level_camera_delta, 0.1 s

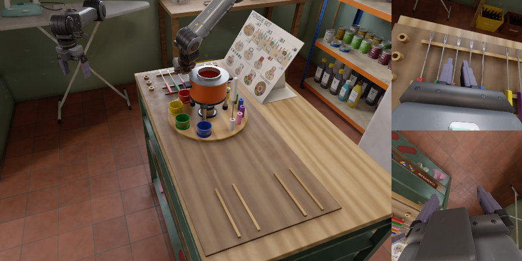R -512 612 1084, 0 100 0, -95 0 30, 94. L -73 675 1222, -23 73 65, 94 -1 34, 22. Base. Camera 735, 0 65 76, 100 0 0

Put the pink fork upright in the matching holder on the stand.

R500500500 L499521500 B500500500
